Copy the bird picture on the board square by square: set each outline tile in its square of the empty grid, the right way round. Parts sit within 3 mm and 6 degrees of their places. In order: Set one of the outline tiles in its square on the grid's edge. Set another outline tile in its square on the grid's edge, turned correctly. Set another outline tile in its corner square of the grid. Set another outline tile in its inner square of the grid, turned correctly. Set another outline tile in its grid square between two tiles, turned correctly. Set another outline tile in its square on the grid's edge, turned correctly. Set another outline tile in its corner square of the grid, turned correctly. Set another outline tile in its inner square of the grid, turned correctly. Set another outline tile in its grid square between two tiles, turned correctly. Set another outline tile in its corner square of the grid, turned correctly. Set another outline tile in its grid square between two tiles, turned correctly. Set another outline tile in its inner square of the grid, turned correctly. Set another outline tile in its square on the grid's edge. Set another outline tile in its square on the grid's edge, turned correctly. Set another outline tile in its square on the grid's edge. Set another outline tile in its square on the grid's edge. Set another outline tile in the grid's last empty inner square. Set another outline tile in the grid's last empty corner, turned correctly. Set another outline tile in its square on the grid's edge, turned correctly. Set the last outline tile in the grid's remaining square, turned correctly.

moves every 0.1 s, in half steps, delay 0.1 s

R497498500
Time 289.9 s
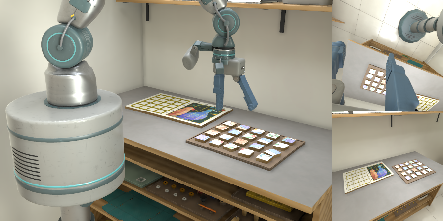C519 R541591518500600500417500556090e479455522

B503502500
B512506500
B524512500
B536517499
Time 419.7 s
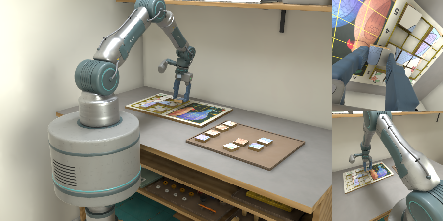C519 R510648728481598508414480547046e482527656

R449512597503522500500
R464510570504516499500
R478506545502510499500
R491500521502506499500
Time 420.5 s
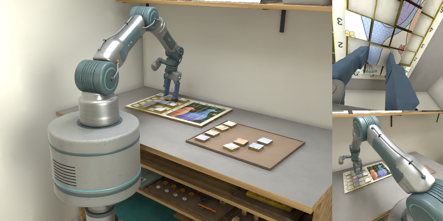C519 R499651748483598512423480560046e475537667

hold
R500498497
R502498496
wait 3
R500504497502500503500
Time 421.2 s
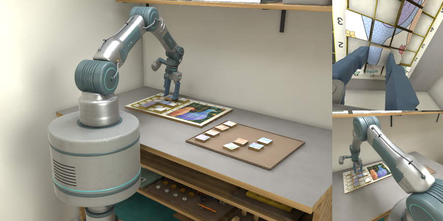C519 R499651748483598512423480560046e475538667

R502512496505500507500
R504516495505500507500
R502512496503500505500
R499506498502500503500
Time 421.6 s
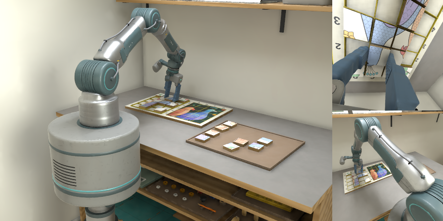C519 R500654748480597514424476560046e477539667

R499504498501500502510
R499502498
hold
hold
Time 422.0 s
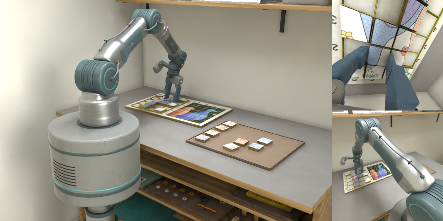C519 R500655748478597515424474560054e478540667

R500496497
R500484497
R503472493
R506462481
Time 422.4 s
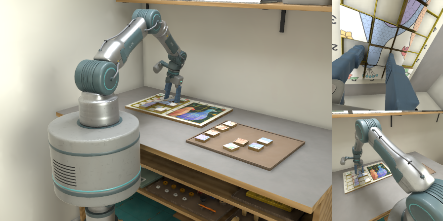C519 R500655748478597514424474560056e478540667

R513458464500502500500
R524460434500504500500
R536468409499506498500
R544478388499506498500
